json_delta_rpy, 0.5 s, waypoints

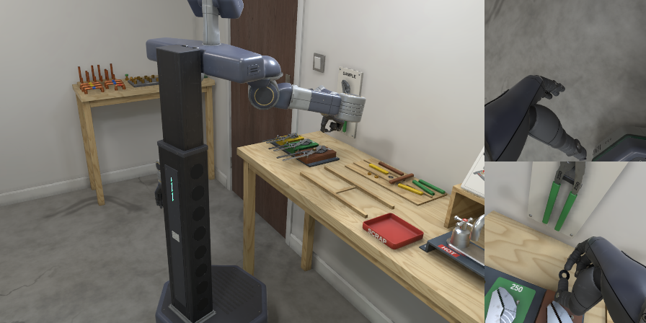R 574 -156 948, 7 22 -97, 95 -32 0, 7, tips 18 31 107, 18 61 108, 6 44 66, -10 42 59, -22 40 53. L 108 468 496, -9 -47 -88, -15 -87 48, 96, tips 15 12 123, 21 -106 124, 4 -106 125, -13 -107 122, -28 -104 102. Base. Camera -947 -1185 1612, 63 66 -41, 72 -69 0

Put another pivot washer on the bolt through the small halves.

{"right": {"position": {"x": -28.1, "y": 92.9, "z": 0.4}, "rotation": {"roll": 0.3, "pitch": 0.2, "yaw": 44.4}, "grip": 0.00, "thumb": {"thumb_x": -0.4, "thumb_y": 2.9, "thumb_z": -2.0}, "index": {"index_x": 1.0, "index_y": -5.2, "index_z": -2.8}, "middle": {"middle_x": 0.0, "middle_y": -0.1, "middle_z": -0.2}, "ring": {"ring_x": 0.0, "ring_y": 1.0, "ring_z": -0.7}, "little": {"little_x": 0.1, "little_y": 1.0, "little_z": -0.9}}, "left": {"position": {"x": -0.2, "y": -0.5, "z": 0.0}}}
